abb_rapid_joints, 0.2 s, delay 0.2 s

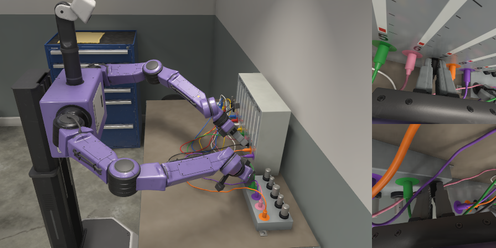R joints 79 51 98 72 -63 -53 -14, 707 -269 911, 54 46 -71, -65 76 0, 12. L joints 100 -2 65 54 -92 -46 -87, 728 -83 946, 70 -25 -67, 0 -94 34, 12. Torso joints 699. Base. Camera 382 -1207 1684, 8 87 -50, 100 -8 2
T_ROB_R: MoveAbsJ [78.7,51.2,98.0,72.1,-63.0,-52.8,-14.2], vmax, fine, tool0;
T_ROB_R: g_MoveTo 12.4;
T_ROB_L: MoveAbsJ [100.3,-2.5,64.8,54.0,-92.5,-45.7,-86.5], vmax, fine, tool0;
T_ROB_L: g_MoveTo 12.4;
Set_torso [698.9];
Set_base [0.0,0.0,0.0];

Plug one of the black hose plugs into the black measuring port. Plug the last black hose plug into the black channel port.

T_ROB_R: MoveAbsJ [78.4,51.1,98.2,71.9,-63.1,-52.9,-14.3], vmax, fine, tool0;
T_ROB_R: g_MoveTo 27.4;
T_ROB_L: MoveAbsJ [100.2,-2.6,64.5,54.0,-92.8,-45.5,-86.3], vmax, fine, tool0;
T_ROB_L: g_MoveTo 22.4;
